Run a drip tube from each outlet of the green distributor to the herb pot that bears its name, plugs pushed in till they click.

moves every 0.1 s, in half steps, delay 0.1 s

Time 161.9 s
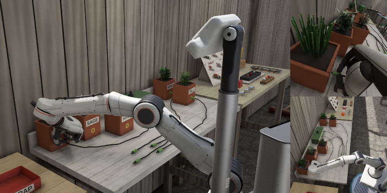C519 R409673583473593525568500573000t520553654i526579658m509564589r486561579l469559572e507606512

R495498510504490502500
R500496507501486502500
R504498502500486500500
R504498500500492500500
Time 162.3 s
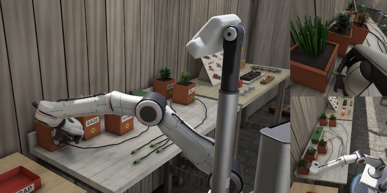C519 R409673583469591527566500575000t520552654i526579658m509564589r486561579l469559572e510603511

hold
hold
Rt505520489i504479487
Rt502507497i501492496
Rt500499500i500501500
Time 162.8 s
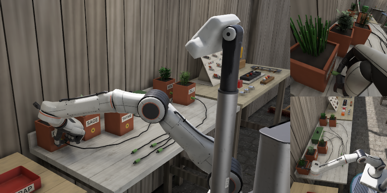C519 R409674583468591526564500577000t521552654i526579658m509564589r486561579l469559572e511601511

Rt500499500
Rt500498500i500502500
Rt501497500i500503500
Rt501494500i499507500m500499502r500499502l500499502
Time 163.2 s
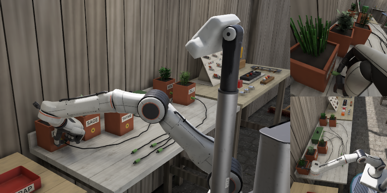C519 R409673583468591526563500577000t520551654i526580658m509564589r486561579l469559572e511601511

Rt502491500i499510499m500499508
Rt502495500i499507499m500499508r500497508l500499506
Rt502499500i499503499m499500509r500498506l502496506
Rm499499508l502498507
